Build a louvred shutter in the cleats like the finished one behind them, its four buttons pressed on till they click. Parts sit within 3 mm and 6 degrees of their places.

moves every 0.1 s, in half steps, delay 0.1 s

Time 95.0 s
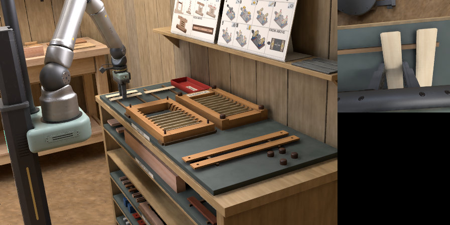C519 R432653761500600500457500590033e407521714

R500496500
R500484500
R502464497498500499500
R507438486491500496500
R518420469484500492500
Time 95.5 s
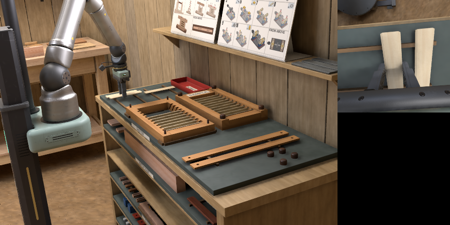C519 R433647760500600498457502590033e404518709

R533430443478500490500
R548454417474500488500
R554478404474500488500
R556492401474500488500
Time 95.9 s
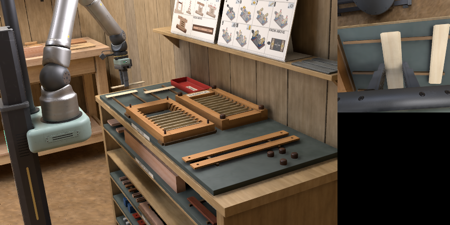C519 R441634746508598482458520589033e400513702

R559500400474502488500
R557502399476502489500
R557502399476500489500
R556500401477500487500
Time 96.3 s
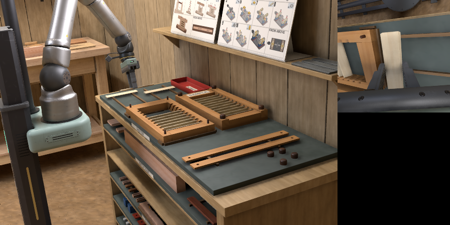C519 R453633723516592464461539584033e402512701

R556500401477500487500e505506511
R556500401476500489500
R556502401476498489500
R556502401476498489500
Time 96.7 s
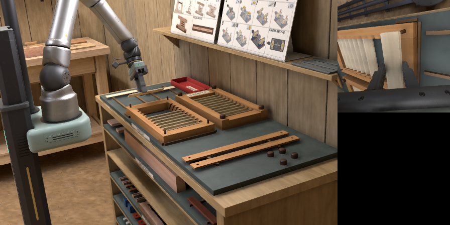C519 R466633701523583449465556575033e404514703

R555502402477500487500
R556508405477500487500
R551520416479500488500
R540530436481500490500
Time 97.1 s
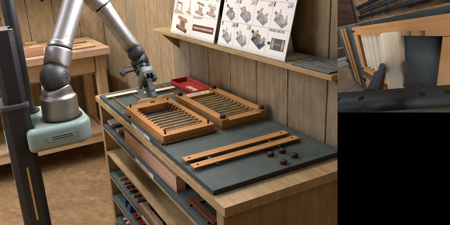C519 R477635679530570435470571564033e411520710

R518534473487500494500
R498530506
R494518513
hold
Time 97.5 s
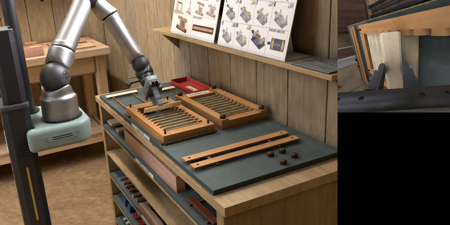C519 R480641674532564430473577558033e413527718

hold
hold
R497508505
R495514511
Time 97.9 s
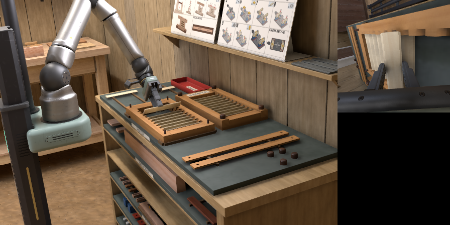C519 R480642675532564430473577558033e414528718

R494520516
R491524518
R491524518
R493520514
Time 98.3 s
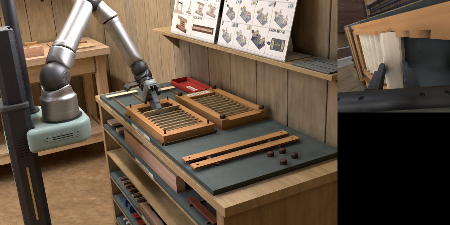C519 R478647679532564430473577558033e414531722

R496510507
hold
R500500500
hold
R500500500500500500511
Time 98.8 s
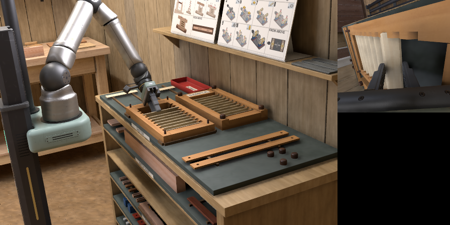C519 R478648680532564430473577558033e414532723

hold
R499498502
R495490511
R491476525
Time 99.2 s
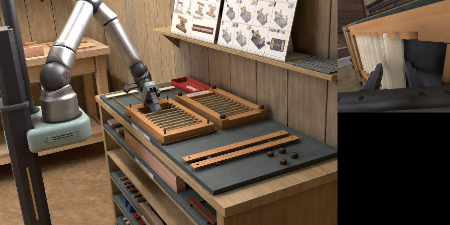C519 R478648680532564430473577558044e413531723

R487454542508500503500
R487438559514500507500
R493448579521500512500
R496470600526500512500
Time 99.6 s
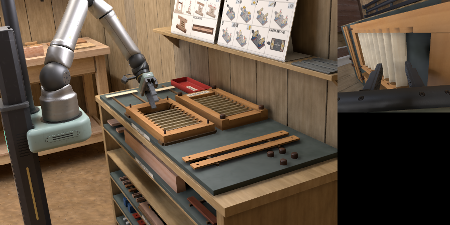C519 R475637691530571436470571564044e409521712

R496488610526500512500
R495498612526500512500
R497500613526500512500
R497500613526500512500
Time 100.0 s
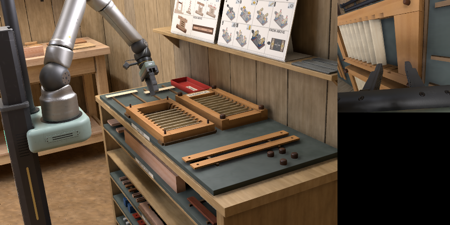C519 R475635716523584451465554576044e410520709

R497502613526500512500
R497502613526500512500
R496502615526498512500
R496504615526498512500
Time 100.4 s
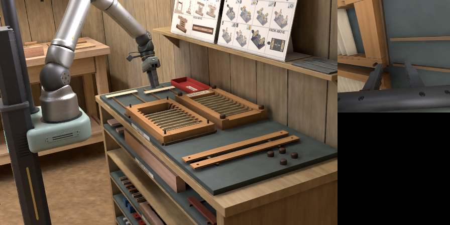C519 R474634741515594469461535585044e415523712

R496510615527500513500
R498520611527500513500
R499532607526500512500
R498538597524500511500
